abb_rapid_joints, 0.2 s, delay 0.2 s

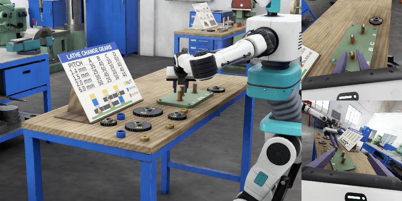R joints -13 6 35 137 96 -84 117, 366 -179 1036, 56 82 -7, 81 -54 22, 128. L joints 61 72 -74 126 -94 39 -14, 433 130 931, 34 -66 -67, -89 -46 0, 36. Torso joints 360. Base. Camera -474 2008 1441, 48 -84 -26, -87 -49 0
T_ROB_R: MoveAbsJ [-12.8,6.4,35.5,136.8,96.4,-84.2,117.0], vmax, fine, tool0;
T_ROB_R: g_MoveTo 128.0;
T_ROB_L: MoveAbsJ [61.0,71.8,-74.4,126.5,-94.3,38.5,-13.5], vmax, fine, tool0;
T_ROB_L: g_MoveTo 36.0;
Set_torso [359.5];
Set_base [0.0,0.0,0.0];

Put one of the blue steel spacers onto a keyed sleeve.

T_ROB_L: MoveAbsJ [65.7,74.8,-69.6,128.8,-86.8,44.5,-13.7], vmax, fine, tool0;
